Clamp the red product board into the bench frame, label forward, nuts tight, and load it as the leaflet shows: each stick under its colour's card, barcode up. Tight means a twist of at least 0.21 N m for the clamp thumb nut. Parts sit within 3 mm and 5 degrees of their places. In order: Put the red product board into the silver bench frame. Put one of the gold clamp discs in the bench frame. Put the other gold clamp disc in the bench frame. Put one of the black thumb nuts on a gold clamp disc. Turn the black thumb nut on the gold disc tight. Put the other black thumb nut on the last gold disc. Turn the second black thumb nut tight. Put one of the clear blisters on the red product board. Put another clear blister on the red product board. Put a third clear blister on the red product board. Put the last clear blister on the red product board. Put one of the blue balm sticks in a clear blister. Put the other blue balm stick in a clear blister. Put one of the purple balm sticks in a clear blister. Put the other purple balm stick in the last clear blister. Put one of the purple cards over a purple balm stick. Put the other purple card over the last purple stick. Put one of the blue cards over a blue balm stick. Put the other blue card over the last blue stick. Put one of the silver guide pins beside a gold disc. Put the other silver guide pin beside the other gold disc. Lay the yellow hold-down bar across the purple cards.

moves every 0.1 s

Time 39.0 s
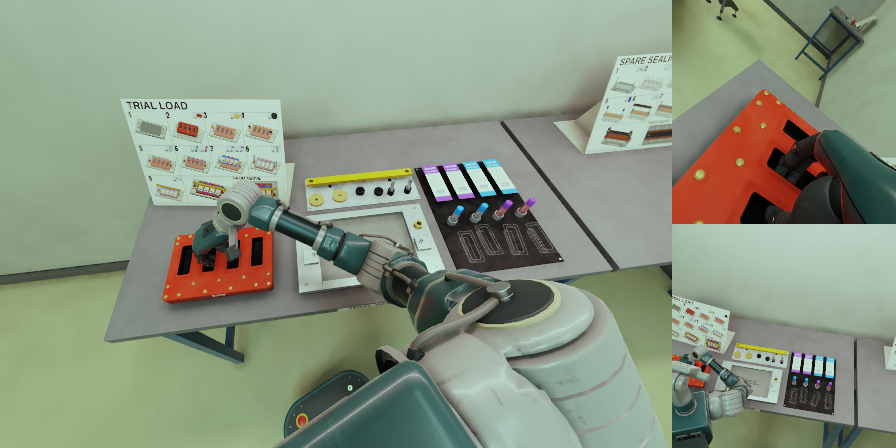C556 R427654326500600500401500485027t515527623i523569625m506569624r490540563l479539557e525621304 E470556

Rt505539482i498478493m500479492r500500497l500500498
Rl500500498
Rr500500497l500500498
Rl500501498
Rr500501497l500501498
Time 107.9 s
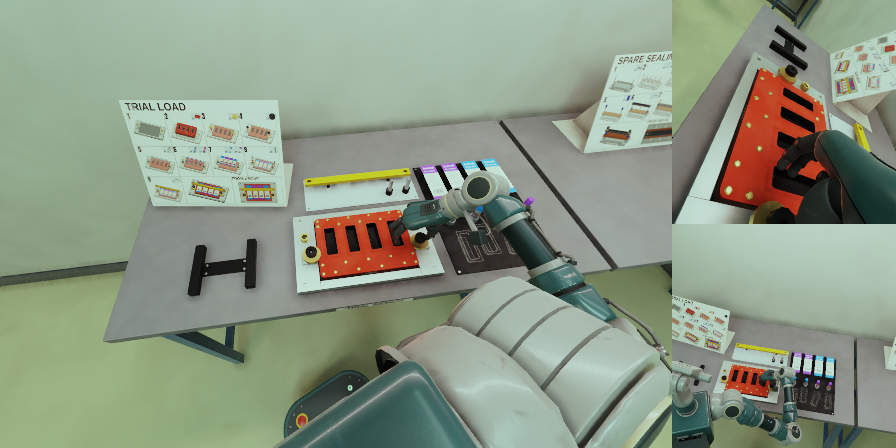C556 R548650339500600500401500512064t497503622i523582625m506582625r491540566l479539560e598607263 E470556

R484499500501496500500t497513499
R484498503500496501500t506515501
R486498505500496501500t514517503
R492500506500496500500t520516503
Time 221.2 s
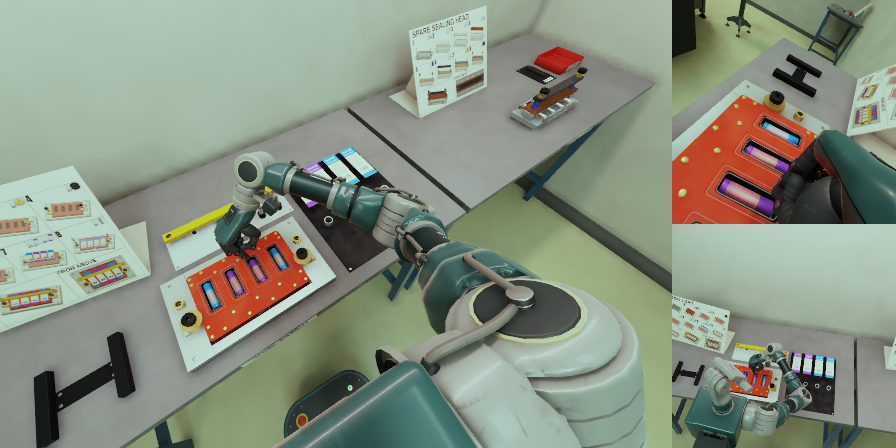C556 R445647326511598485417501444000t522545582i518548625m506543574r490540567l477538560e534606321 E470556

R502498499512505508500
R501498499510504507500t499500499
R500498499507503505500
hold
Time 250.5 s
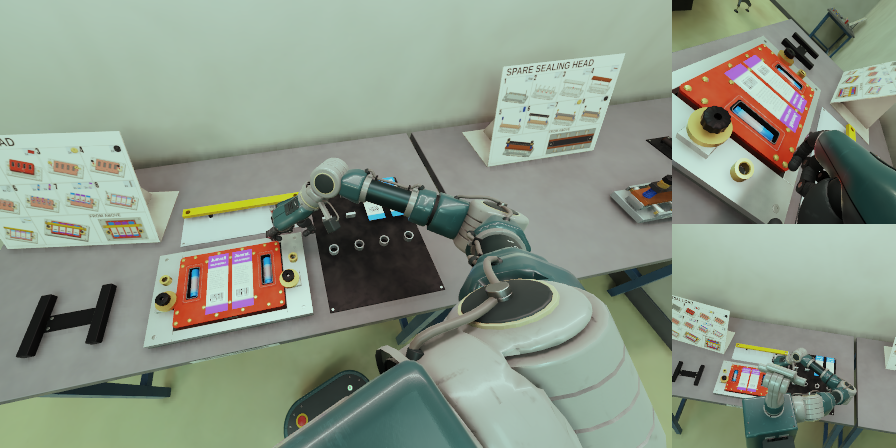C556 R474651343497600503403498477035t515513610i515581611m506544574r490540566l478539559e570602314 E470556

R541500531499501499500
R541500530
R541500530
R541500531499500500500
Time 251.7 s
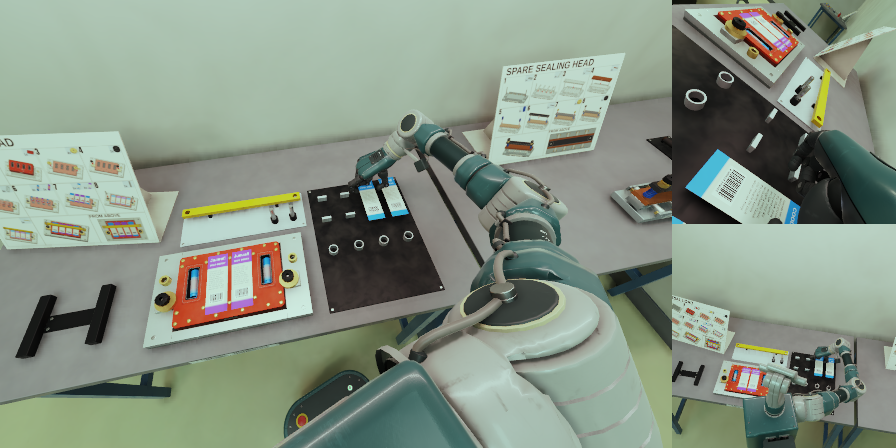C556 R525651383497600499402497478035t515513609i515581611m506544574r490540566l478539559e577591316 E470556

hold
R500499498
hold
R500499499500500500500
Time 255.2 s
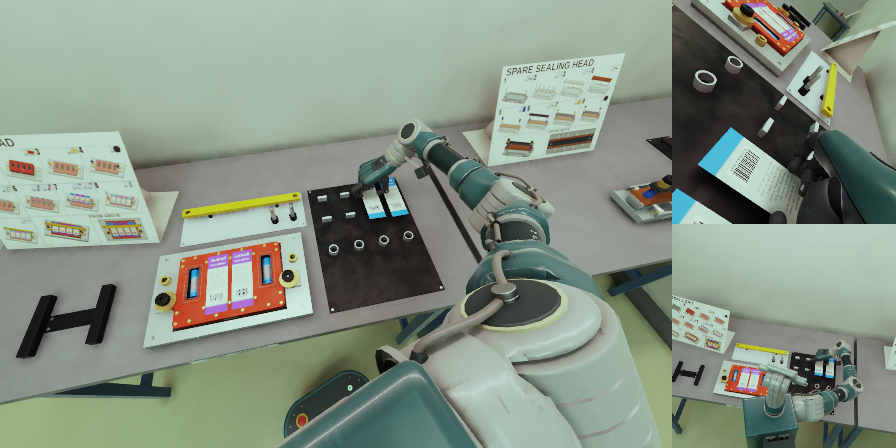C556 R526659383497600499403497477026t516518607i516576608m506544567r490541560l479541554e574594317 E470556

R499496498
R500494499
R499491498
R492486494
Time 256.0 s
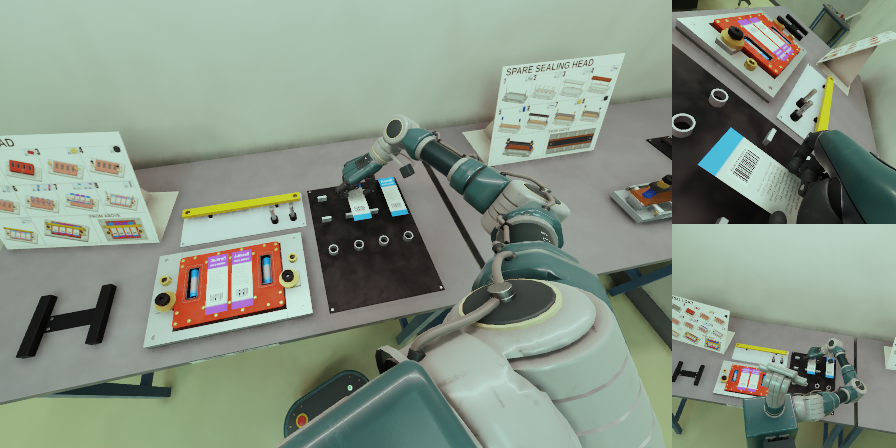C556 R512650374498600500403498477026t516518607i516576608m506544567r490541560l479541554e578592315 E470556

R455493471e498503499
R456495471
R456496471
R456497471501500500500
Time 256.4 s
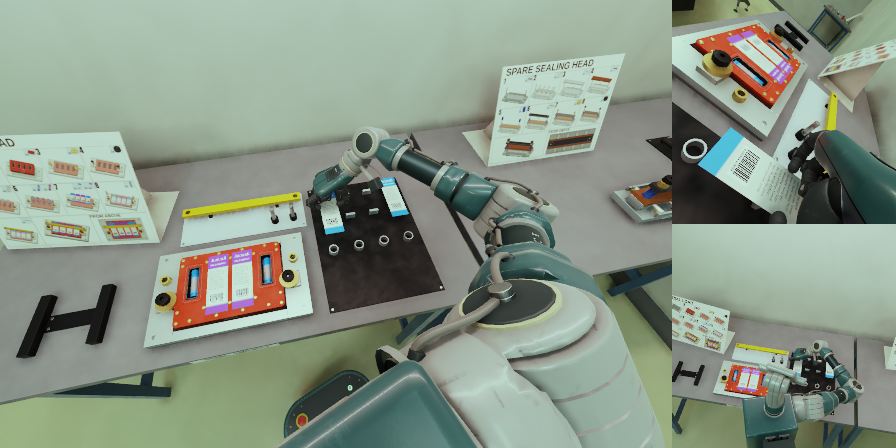C556 R493648362498600501403498478026t516518607i516576608m506544567r490541560l479541554e576595315 E470556

R456497471
R456497471
R455497471
R455498471t501503499r499501499l500500499
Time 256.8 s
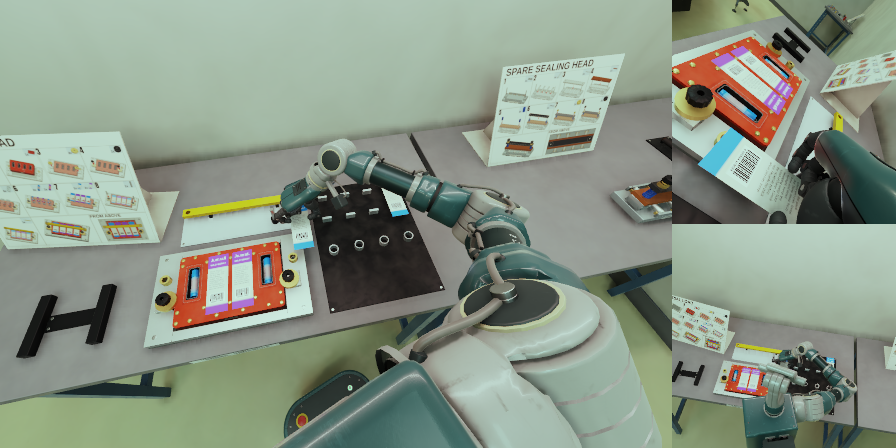C556 R473647350498600501403499478026t516518607i516576608m506544567r490541560l479541554e568600317 E470556

R456498471501500500500
R456498471
R456499470501499500500
R456499471
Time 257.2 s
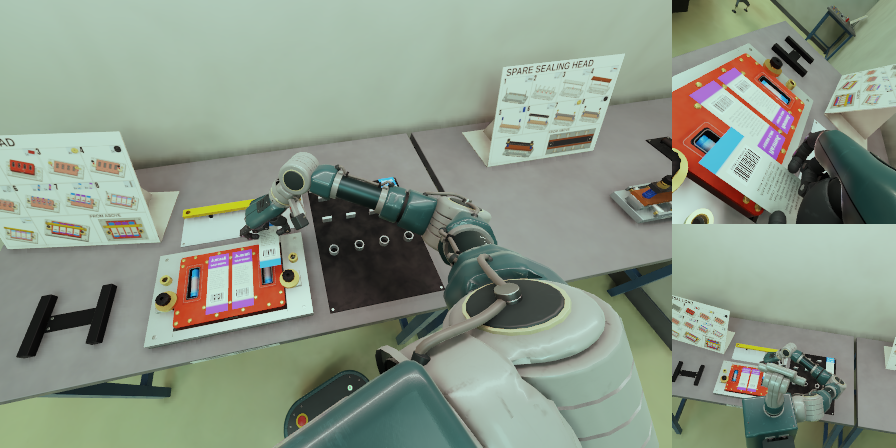C556 R454647338499600502403499477026t516519607i516576608m506544567r490542559l478541553e556605318 E470556

R456499471501500501500
R456500471
R456500471501500500500
R456500471
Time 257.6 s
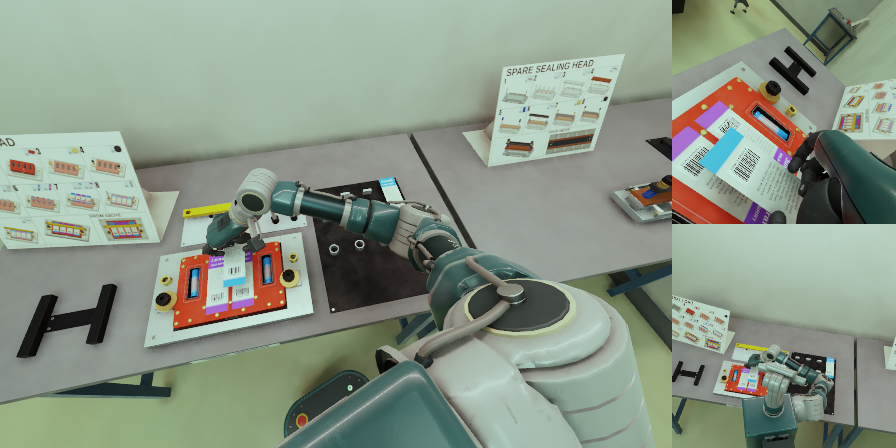C556 R435647326499600503403499477026t516518607i516576608m506544567r490542559l478541553e540610318 E470556

R457501471501500500500
R457502471
R458505472501500500500
R465508477
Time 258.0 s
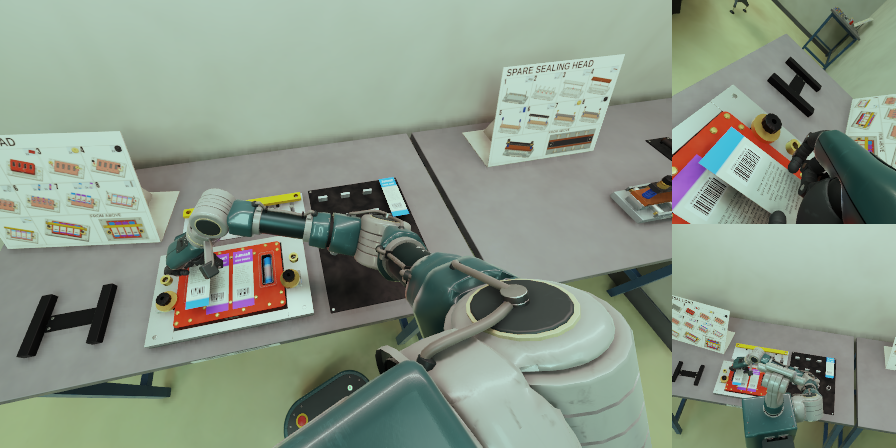C556 R417649315499600504403500477026t516518607i516576608m506544567r490542559l478541553e523612314 E470556

R475510483
R488507490501500501500
R497502496
hold
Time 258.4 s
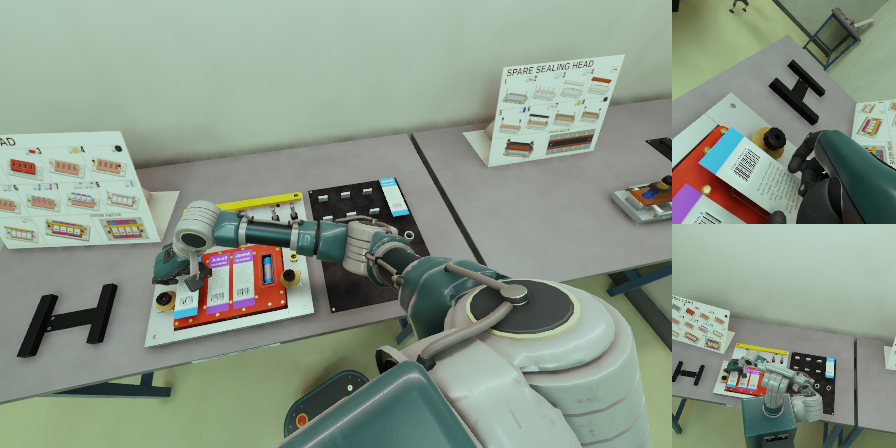C556 R412652312499600505403500477026t516518607i516576608m506544567r490542559l478541553e517613312 E470556

hold
hold
hold
R499508499500499500500
R499514500500498500500
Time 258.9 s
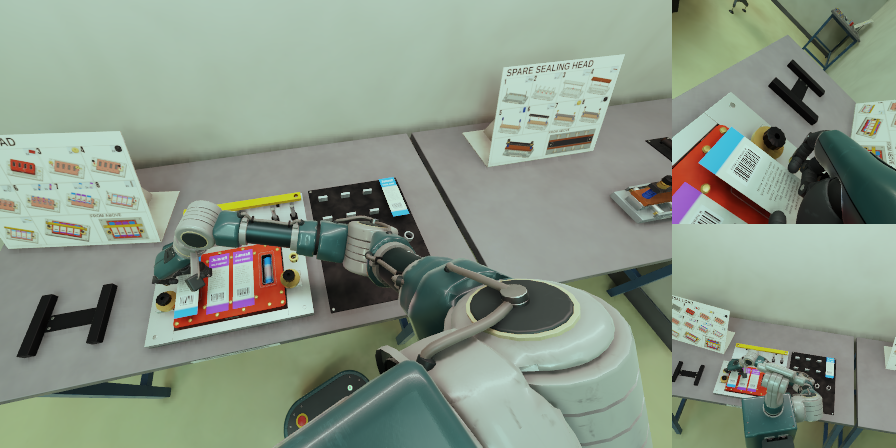C556 R412653312498600505403499477026t516518607i516576608m506544567r490542559l478541553e517613311 E470556

R499514500
R499510499i500498499
R500506498t500501500i500499500
Rt500499500i500501500
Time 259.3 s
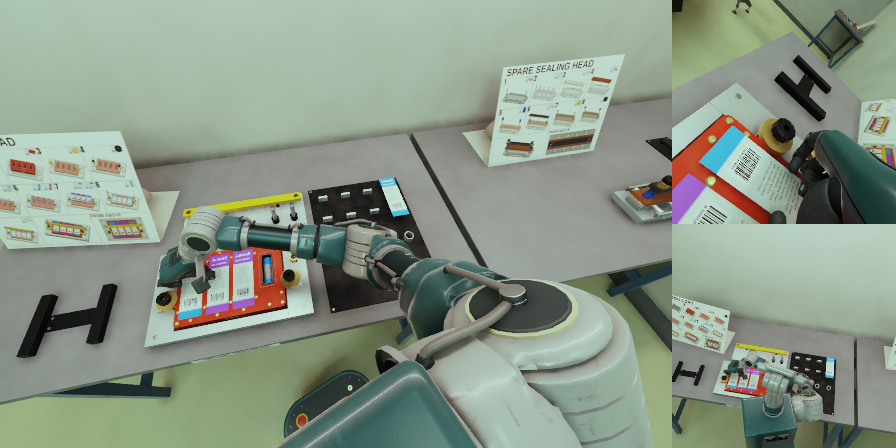C556 R412657312498600505403499475026t516518607i516576607m506544567r490542559l478541553e516614310 E470556

Rt499498500
Ri500502500
Rt499497502i499503502
Rt500497502i499504503
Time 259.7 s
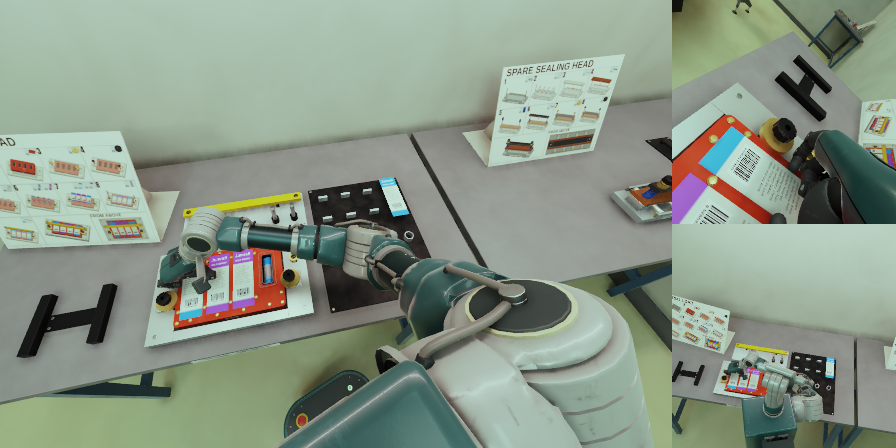C556 R412658312498600505403499475029t515517607i516577608m506544567r490542559l478541553e517615310 E470556

Rt500497502
Rt500497502i499503503
Ri499504502
hold
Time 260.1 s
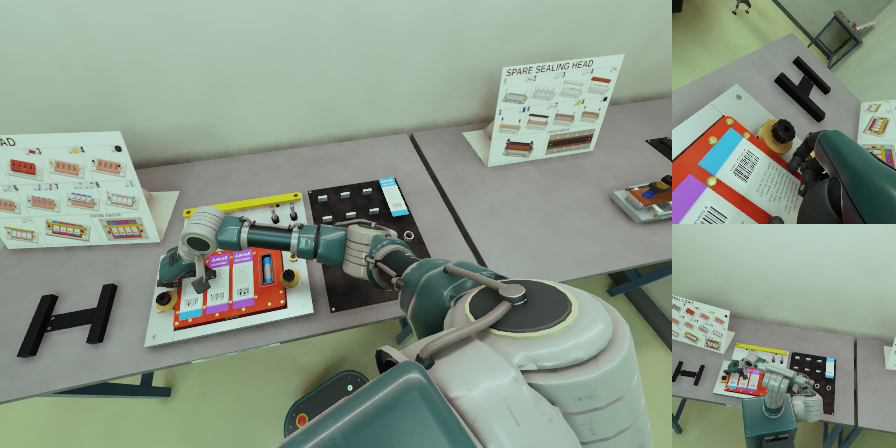C556 R412657312498600505403499475032t515514609i515579610m506544567r490542559l478541553e516614311 E470556

hold
R500498499
R502493500t500498502i499504502e501495506
R513488507t500499501
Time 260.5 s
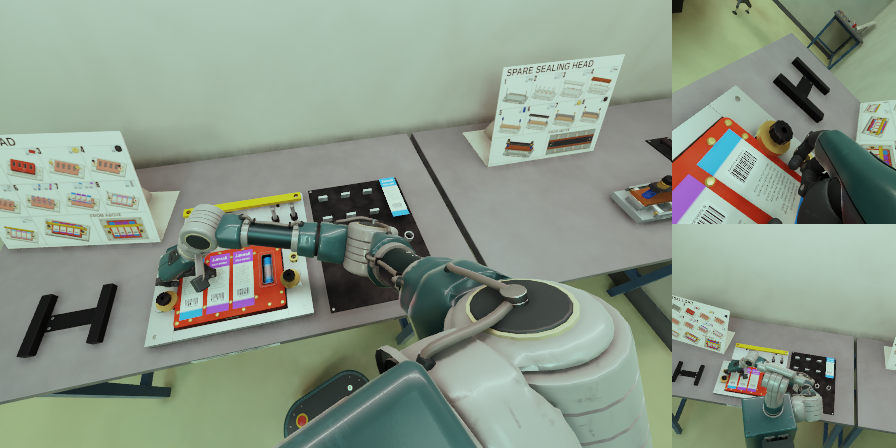C556 R413655313498600505403499475036t515513610i515583612m506544567r490542559l478541553e517614311 E470556

R527486515i500499500m500500504r500500502l500500502
R538489520t500501499i501497499m500500505l500500503
R543494523499500500500m500500506l500500503
R545497524r500500502
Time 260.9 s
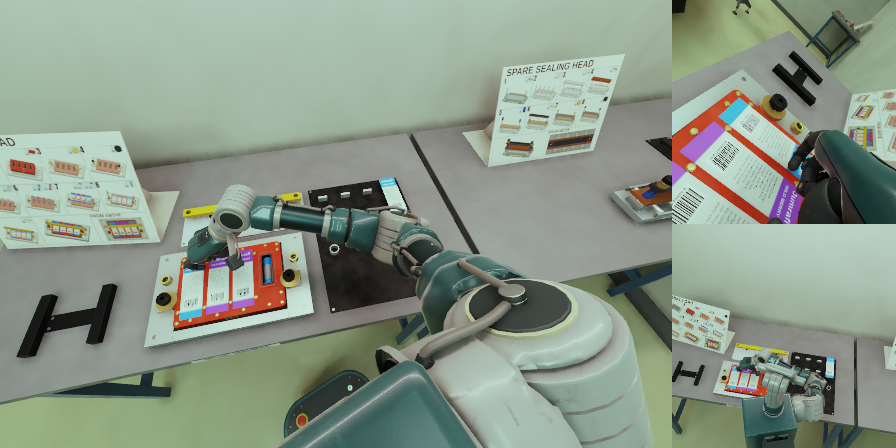C556 R430651322498600504403499476034t515513610i515581611m506544573r490542561l478541556e531612316 E470556

R544498525r500500502l500500502
R544499525m500500501r500500502
R544500524499501500500r500500502
R545499524l501500501
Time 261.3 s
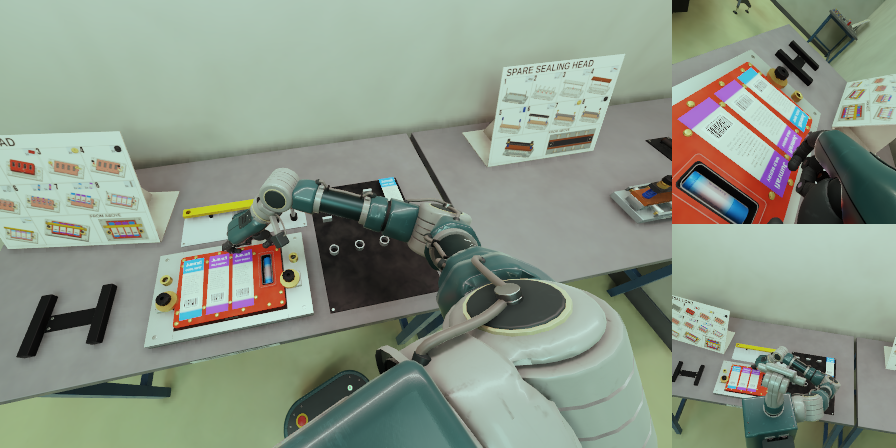C556 R449651333498600503403498476034t515513610i516580611m506544574r490542564l478540558e549608317 E470556

R545499525
R545500525499500499500r500499501l501499501
R544500525
R544500524r500499501
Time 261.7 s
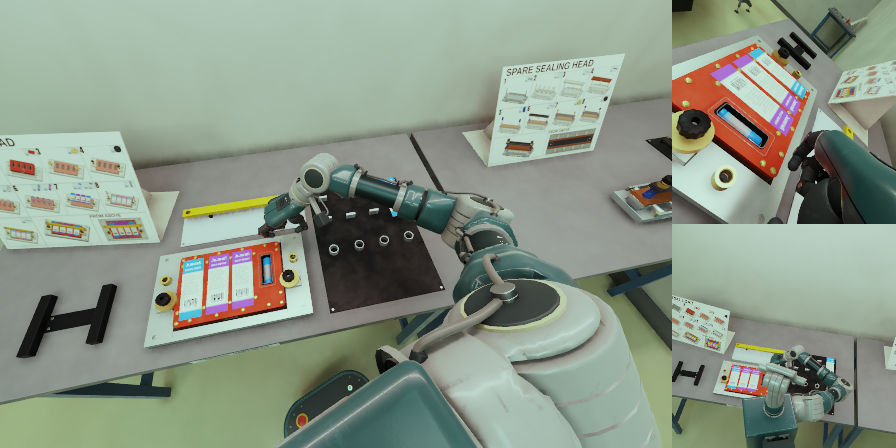C556 R469651345498600502403499476034t515513610i516580611m506544574r490541565l479540559e564603317 E470556

R545500524500501500500r500499501l500499501
R545501525
R545500525499500500500
R545500524
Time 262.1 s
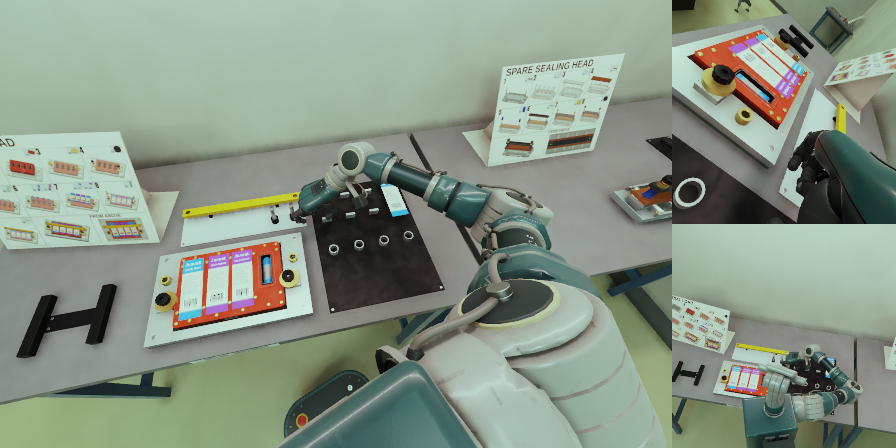C556 R489651356497600502403498477034t515513610i516580611m506544574r490540566l478539560e575597314 E470556

R544500524
R545501524500501499500
R545501524
R545500525499500500500
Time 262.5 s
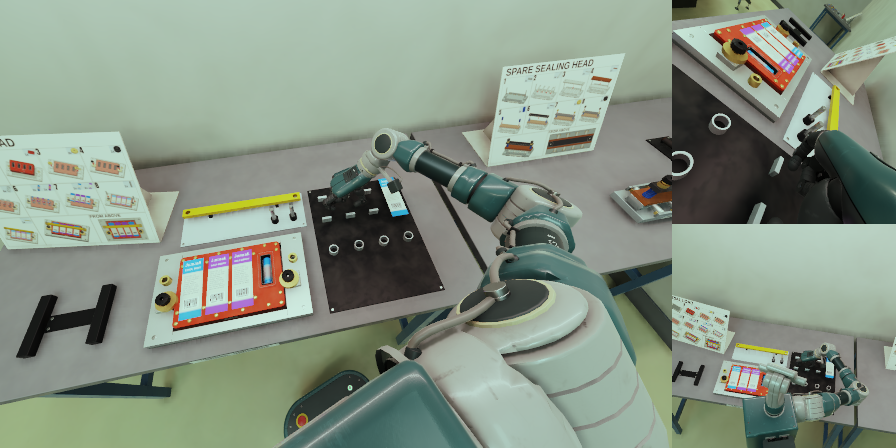C556 R508651367497600501403498477034t515513610i516580611m506544574r490540566l478539560e582592313 E470556

R544500524499500500500
R545500524e502492504
R545500524e499492506
R545500524
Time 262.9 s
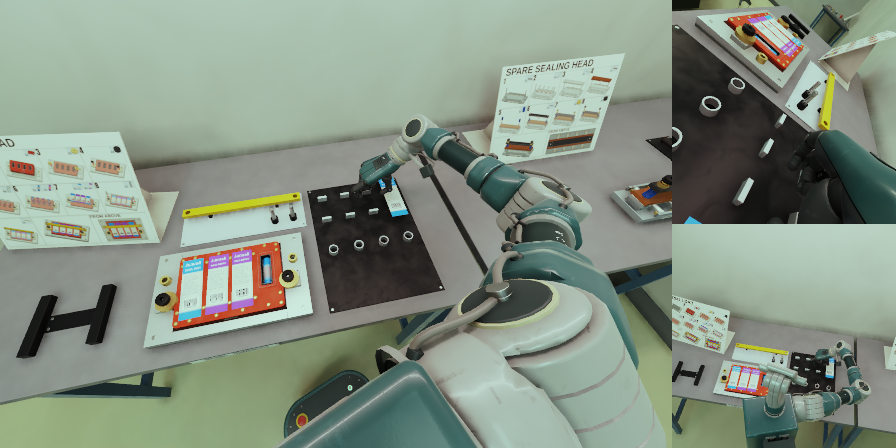C556 R528651379497600500403497478034t515513610i516580611m506544574r490540566l478539560e583589313 E470556

R543500523499501499500
R536500520
R527500515
R515499507
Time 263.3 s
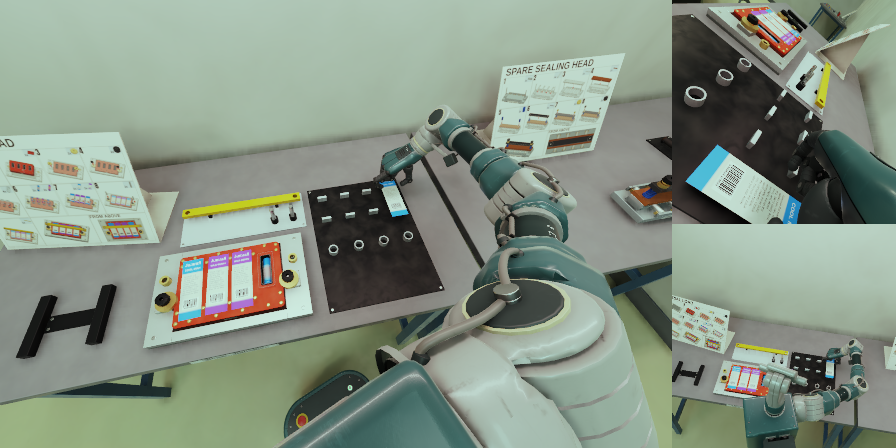C556 R543652387497600499402497479034t515513610i516580611m506544574r490540566l478539560e579588317 E470556

hold
hold
hold
R500507497
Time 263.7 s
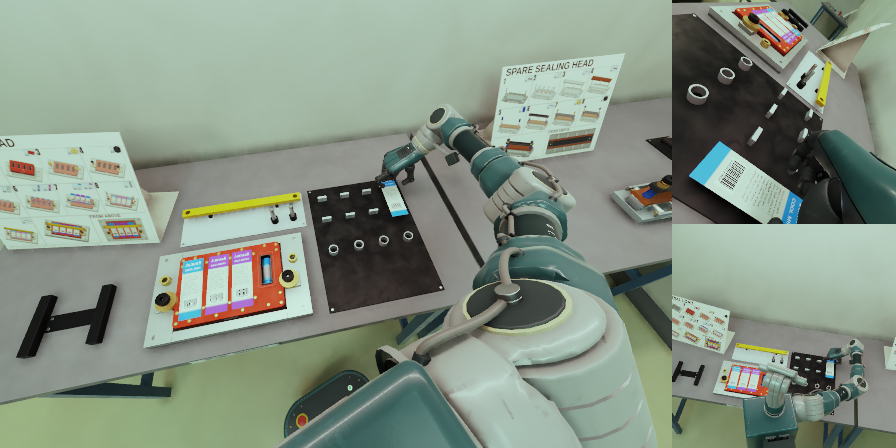C556 R543652387497600499402497478034t515513610i516580611m506544574r490540566l478539560e578588318 E470556

R500514497500499500500
R499516496
R499513497
R500511497
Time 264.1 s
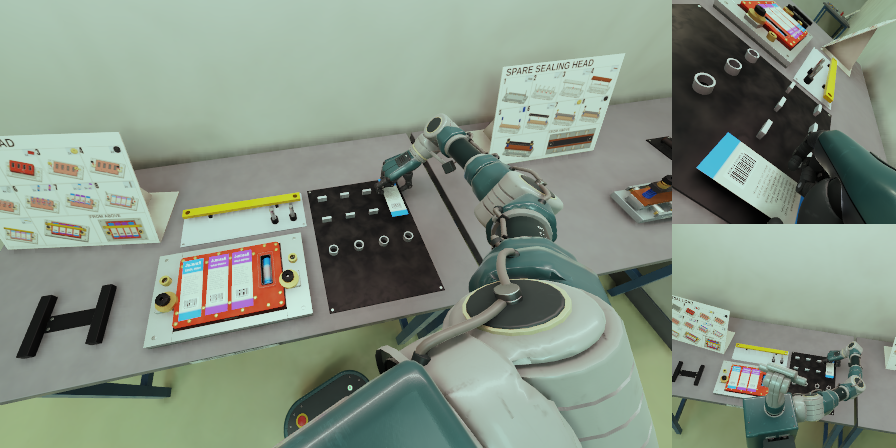C556 R543659387497600499403497478034t515513610i516580611m506544574r490540566l478539560e576590318 E470556

R500509497
hold
hold
R499499498t501502497i501498496
Rt501508497i501492497
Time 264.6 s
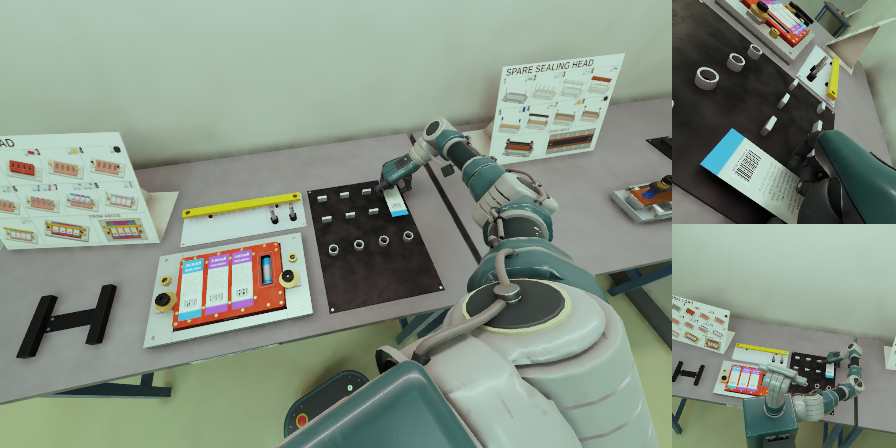C556 R543661386497600499403497478033t515514609i516580610m506544574r490540566l478539560e574591318 E470556

Rt501506499i500499499
Rt500502500i500498499m500500499r500500499l501501498
Ri500498499m500500497r500500497
Rl501500497
Rt500502499i500497499m500500497r500500497l500500497
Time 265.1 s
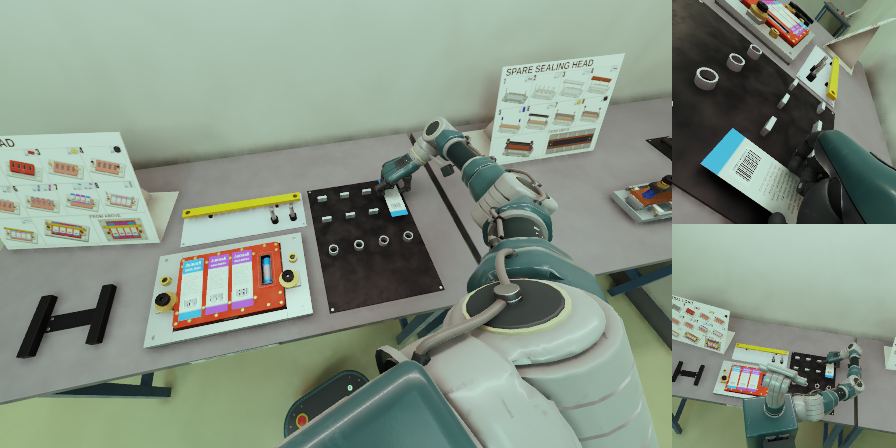C556 R543661386497600499403497478028t516517608i516577608m506544572r490540563l479539558e574591318 E470556

Rt500504498i500496499m500500497r500500497
Rm500500497l500501498
R500499498m500500497r500501498l500501498
R500498498
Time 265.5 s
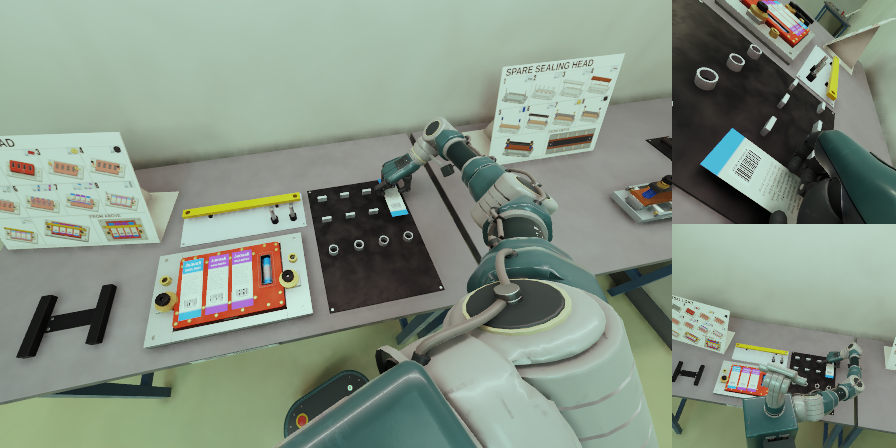C556 R543661386497600499403497478026t516519606i516576607m506544568r490540560l478540555e574591318 E470556

R500497498t500502500r500501499
R499495498
R499494498
hold
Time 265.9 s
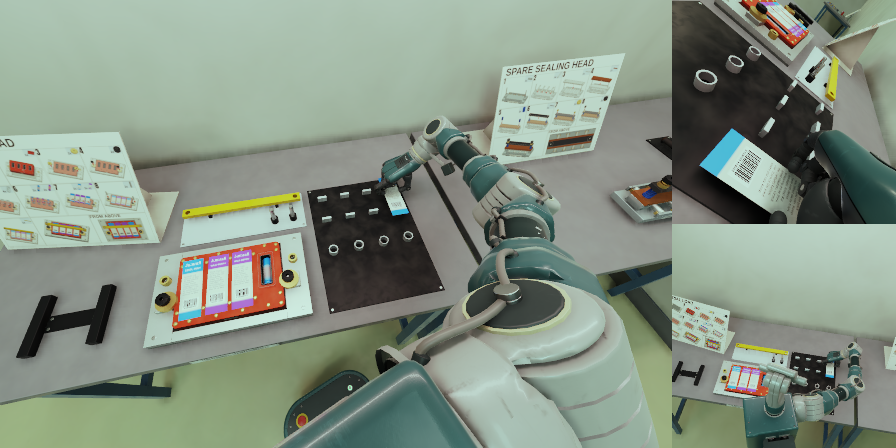C556 R543659386497600499403497477026t516519607i516576607m506544567r490541560l478540554e575591318 E470556

R500498498
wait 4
R500498498
hold
hold
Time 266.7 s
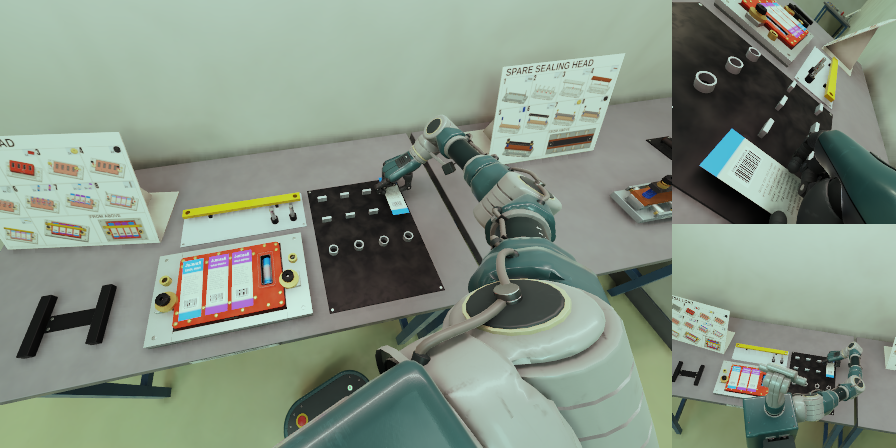C556 R543659386497600499403497478026t516519607i516576607m506544567r490541560l478540554e575591318 E470556

R499498498
hold
hold
R500498498
R500496498
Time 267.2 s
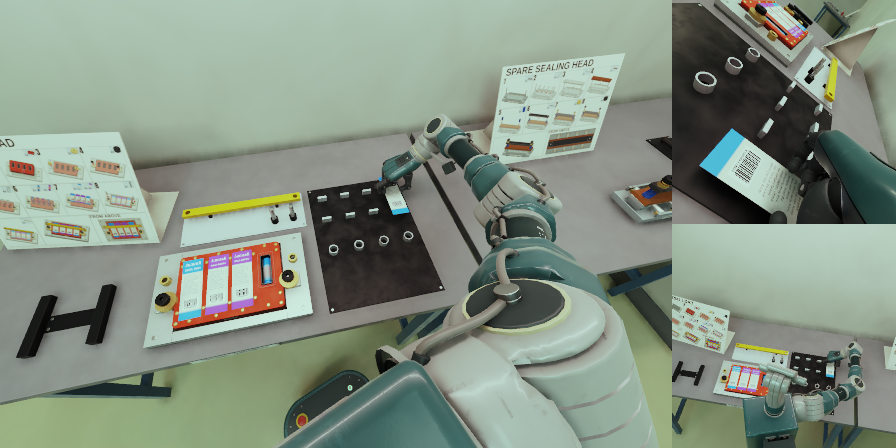C556 R543659387497600499403497478026t516519607i516576607m506544567r490541560l478540554e575591318 E470556

R499494498
R498492496
R490490491
R481489484501500500500
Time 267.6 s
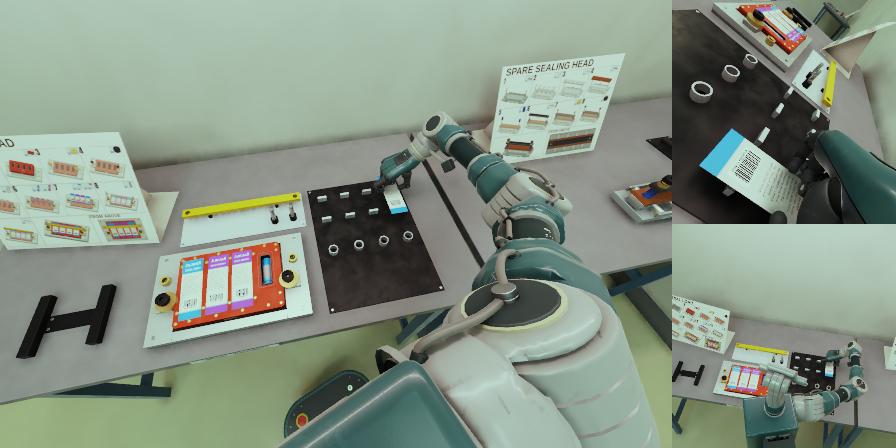C556 R540655384498600499403498477026t516519607i516576607m506544567r490541560l478540554e578590316 E470556

R471489477e518496489
R463490471e516495490
R459492469
R458492469501500501500
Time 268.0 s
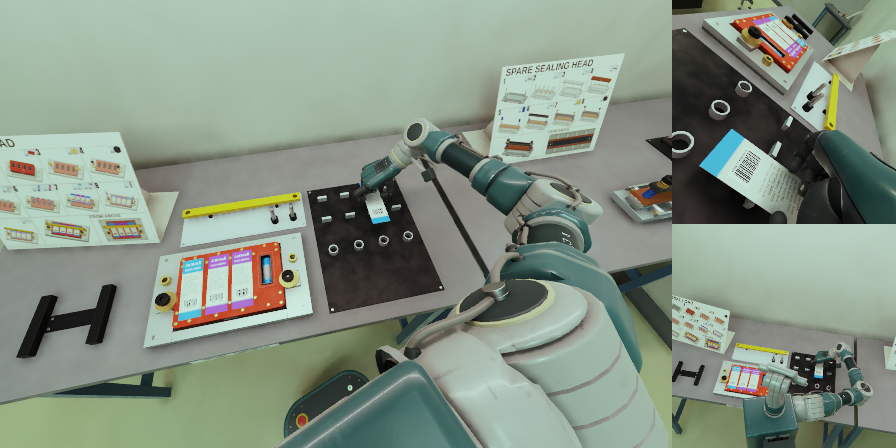C556 R524652373498600500403498477026t516519607i516576607m506544567r490541560l478540554e586588312 E470556

R459493469
R460493469
R459494469
R458494469
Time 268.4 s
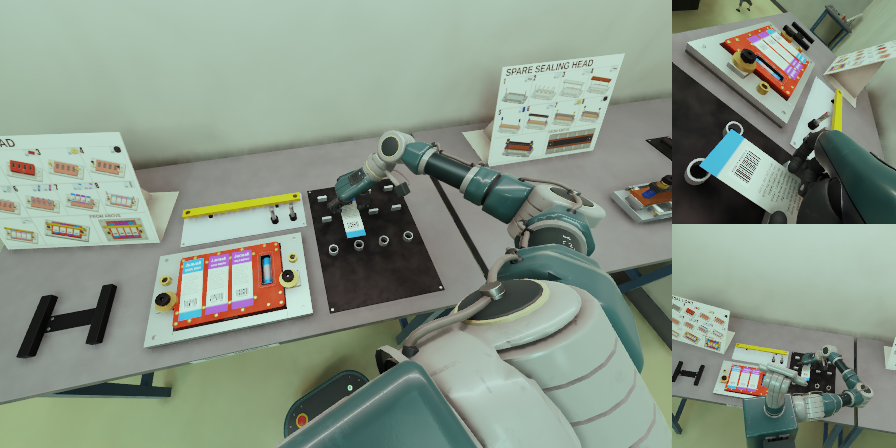C556 R507649360498600501403498477026t516519607i516576607m506544567r490541560l478540554e587589310 E470556

R459494468
R459494469501500500500
R459495469e489508505
R459495469
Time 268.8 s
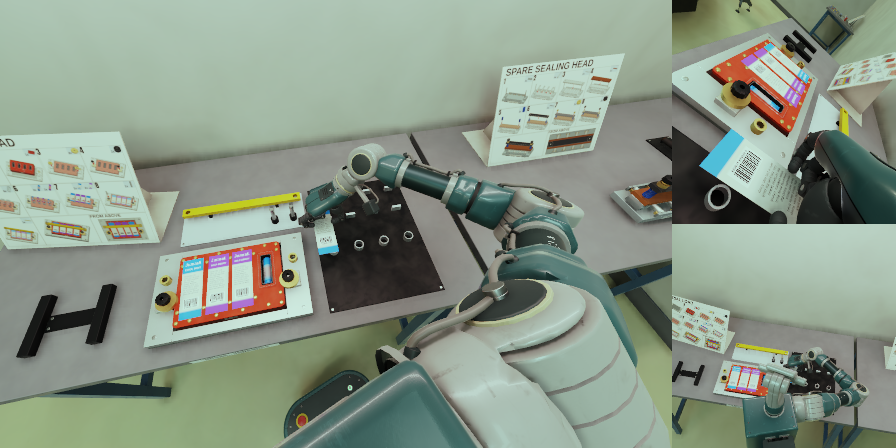C556 R489647347498600502403499477026t516519607i516576607m506544567r490541560l478540554e583592312 E470556

R459496468
R459496468501499501500
R459497468
R459499469501500500500
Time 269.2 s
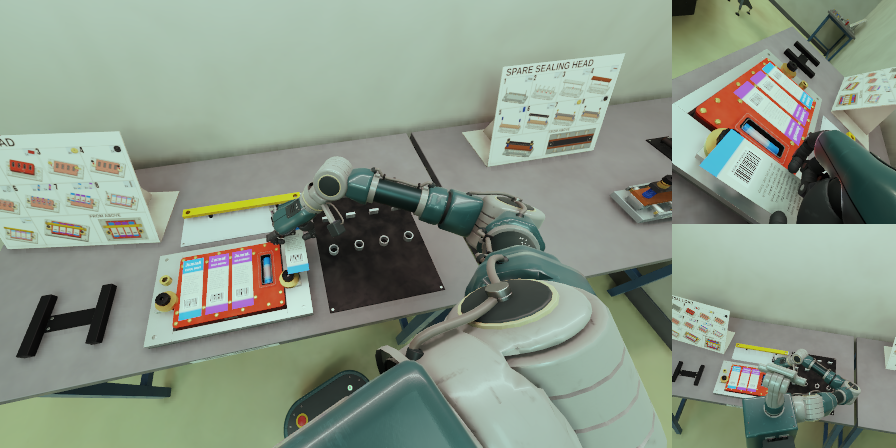C556 R471646333498600503403499477026t516518607i516576607m506544567r490541560l478540554e574599314 E470556

R459502469
R461505470
R470511476
R481515484
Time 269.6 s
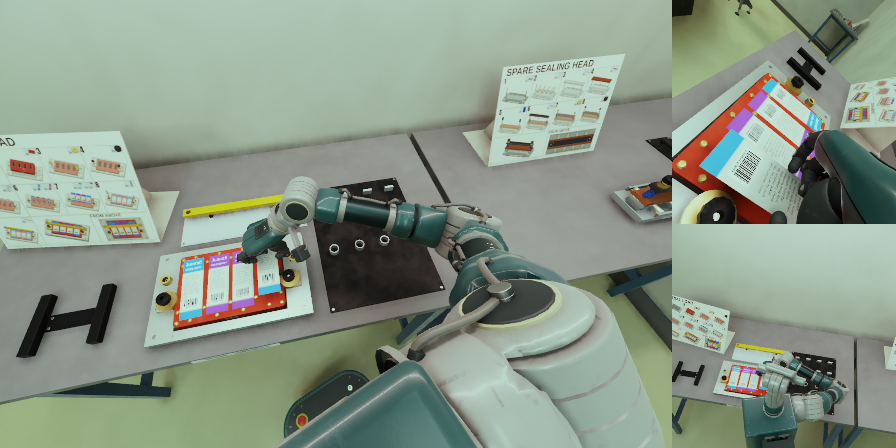C556 R457649323498600503403499477026t516518607i516576607m506544567r490541560l478540554e561607314 E470556

R492511491
R498504497
R500500499501499500500
hold
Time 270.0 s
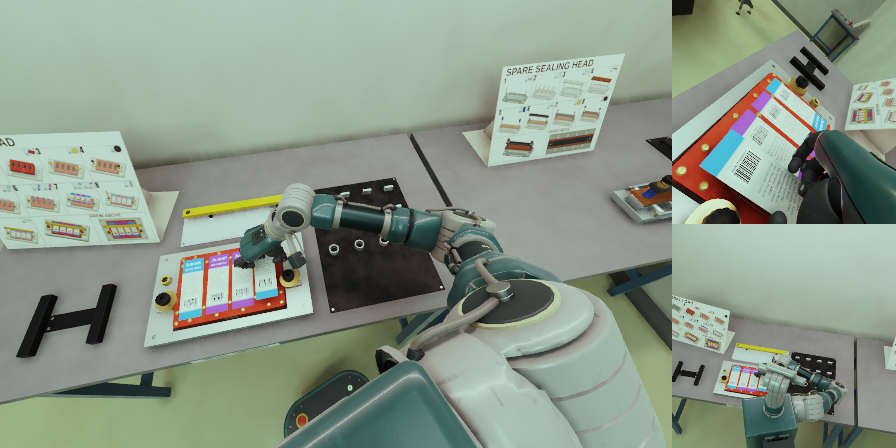C556 R456651322498600504403499477026t516518607i516576607m506544567r490541560l478540554e559609314 E470556

R499500498
R499507497
R500513496
R500513496500500499500
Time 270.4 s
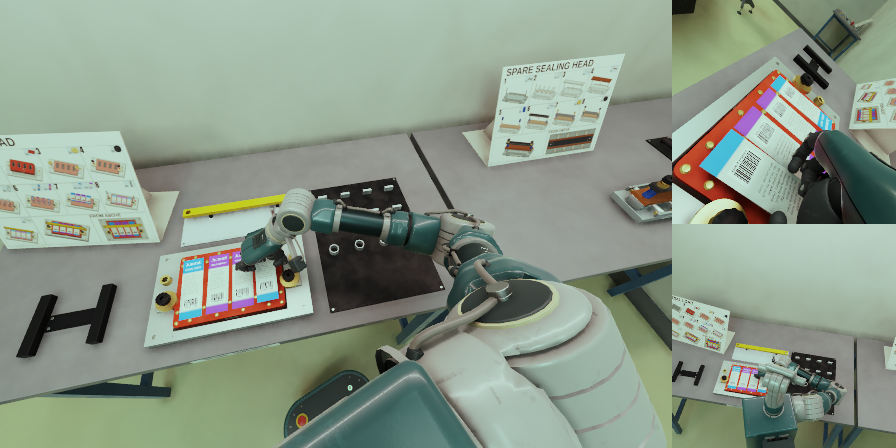C556 R456655321498600504403499476026t516518607i516576607m506544567r490541560l478540554e559610313 E470556

R500509498
R499505499t500501500i500499500
Rt500499500i500501500
Rt499498500i500502500
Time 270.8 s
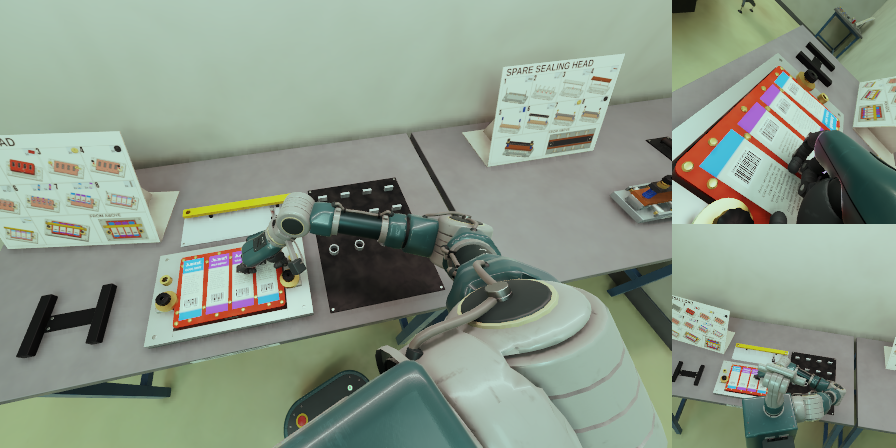C556 R456657321499600503403500476026t516518607i516576608m506544567r490541560l478540554e559611312 E470556

Ri500503500
Rt499497502i499503502
Rt500497502
Rm500500502r500500501l500500501
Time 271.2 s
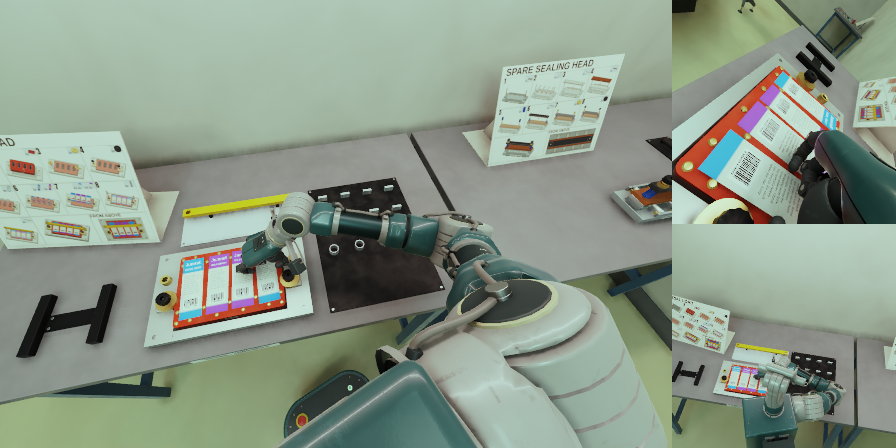C556 R456657321499600504403500476032t515515608i516579609m506544567r490541560l478540554e559611312 E470556

Ri500501501r500500502
Rl500500501
hold
hold
R500487499
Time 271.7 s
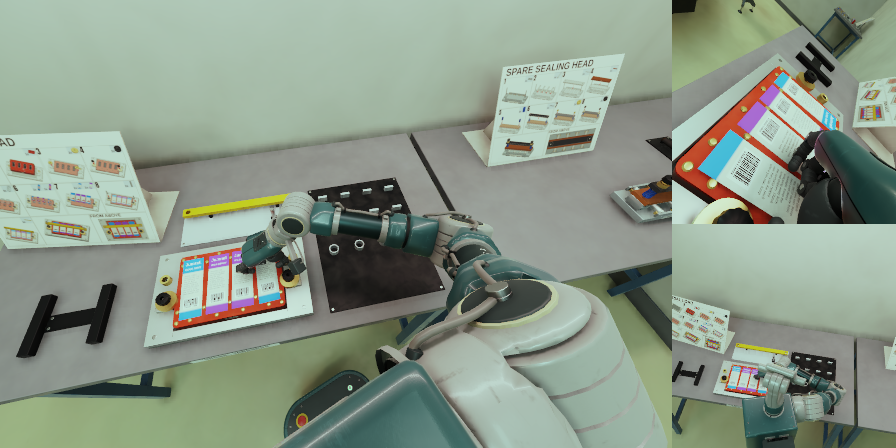C556 R456657321499600504403500476032t515514609i516579609m506544569r490541561l478540555e559611312 E470556

R500473499
R499467499m500500502r500500502l501499502
R499470498m500500504l501499503
R499481498m500500504r500500502l501499503
